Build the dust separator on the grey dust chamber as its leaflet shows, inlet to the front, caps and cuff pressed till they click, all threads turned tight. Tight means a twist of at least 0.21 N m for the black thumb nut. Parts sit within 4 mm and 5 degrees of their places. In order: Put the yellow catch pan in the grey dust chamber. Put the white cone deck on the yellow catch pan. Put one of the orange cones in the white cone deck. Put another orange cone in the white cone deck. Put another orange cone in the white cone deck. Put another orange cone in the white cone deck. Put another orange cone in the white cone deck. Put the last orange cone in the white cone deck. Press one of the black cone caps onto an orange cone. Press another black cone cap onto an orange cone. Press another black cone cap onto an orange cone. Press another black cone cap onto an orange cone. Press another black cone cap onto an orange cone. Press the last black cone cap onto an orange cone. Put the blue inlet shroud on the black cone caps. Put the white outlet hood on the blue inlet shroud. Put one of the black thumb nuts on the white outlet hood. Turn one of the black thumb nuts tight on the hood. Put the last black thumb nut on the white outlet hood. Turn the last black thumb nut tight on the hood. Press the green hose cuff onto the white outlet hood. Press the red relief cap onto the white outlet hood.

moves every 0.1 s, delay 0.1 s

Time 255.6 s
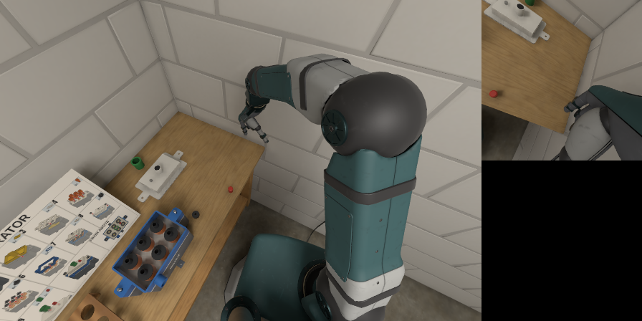C558 R512648368537588470442547567071t515488623i515605624m506543574e537546292 E521558

B500500565
R499500499500499500500 B500500570
B500500575
B500500579
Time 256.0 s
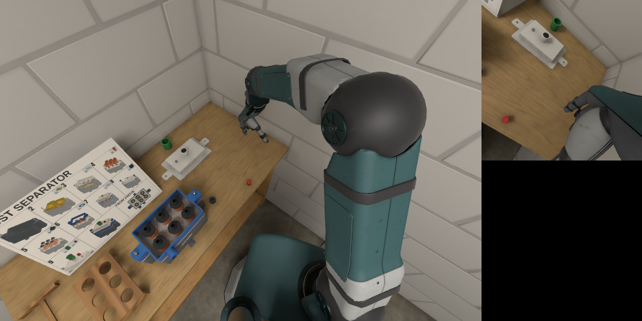C558 R512648368537588470442547566071t515488623i515605624m506543574e538546292 E521558

B500500583
B500500584
B500500586
B500500587
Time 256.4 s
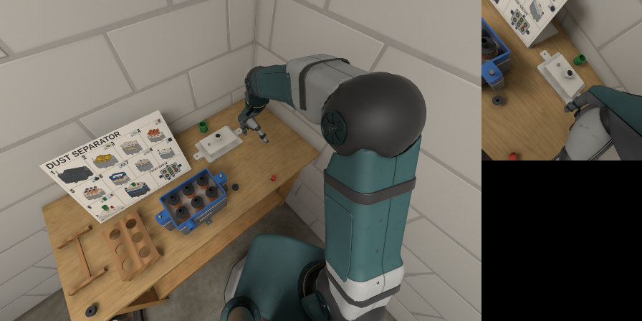C558 R512648368537588470442547566071t515488623i515605624m506543574e538546292 E521558

B500500587
B500500586
B500500585
B500500583
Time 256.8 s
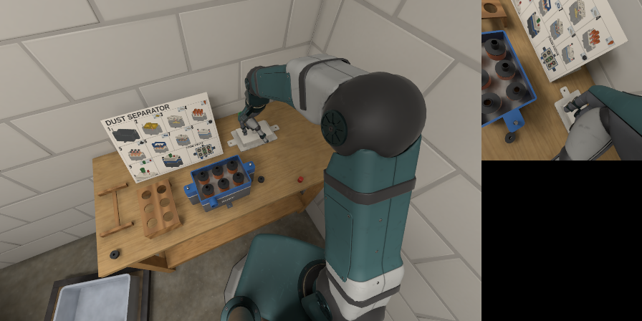C558 R512648368537588470442547566071t515488623i515605624m506543574e538546292 E521558

B500500579
B500500575
B500500571
B500500566
